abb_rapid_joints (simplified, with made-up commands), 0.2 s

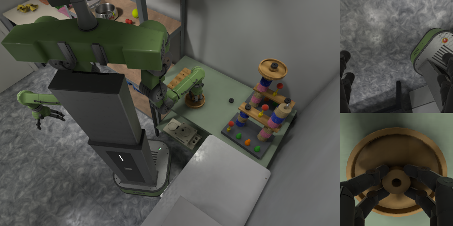R joints 37 -10 13 93 140 118 71, 337 -392 772, 0 0 -100, 84 54 -1, 19, tips 19 -17 146, 18 18 146, -18 18 146, -18 -18 146. L joints 102 -18 29 95 130 135 148, 12 508 842, 0 0 -100, 51 -86 0, 126, tips 18 74 147, 18 -74 147, -18 -74 147, -18 74 147. Torso joints 775. Base. Camera -546 -357 1942, 53 9 -84, 12 -99 -3
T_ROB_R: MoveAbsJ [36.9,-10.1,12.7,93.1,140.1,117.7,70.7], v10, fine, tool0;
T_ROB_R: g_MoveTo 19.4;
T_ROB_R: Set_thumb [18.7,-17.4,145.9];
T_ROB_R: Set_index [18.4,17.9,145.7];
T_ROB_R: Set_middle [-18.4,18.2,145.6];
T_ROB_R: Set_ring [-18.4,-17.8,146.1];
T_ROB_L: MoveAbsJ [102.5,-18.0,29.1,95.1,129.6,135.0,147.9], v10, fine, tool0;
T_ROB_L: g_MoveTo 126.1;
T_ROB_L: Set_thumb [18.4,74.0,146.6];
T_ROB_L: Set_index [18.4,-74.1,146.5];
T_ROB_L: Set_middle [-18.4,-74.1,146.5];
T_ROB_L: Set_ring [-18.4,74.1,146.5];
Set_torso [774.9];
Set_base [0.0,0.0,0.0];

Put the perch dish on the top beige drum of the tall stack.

T_ROB_R: MoveAbsJ [39.8,-11.7,17.4,95.9,135.0,127.2,62.3], v200, fine, tool0;
T_ROB_R: g_MoveTo 4.4;
T_ROB_R: Set_thumb [18.3,-3.3,139.9];
T_ROB_R: Set_index [18.4,-3.5,136.6];
T_ROB_R: Set_middle [-18.4,-3.0,136.6];
T_ROB_R: Set_ring [-18.4,3.0,137.1];
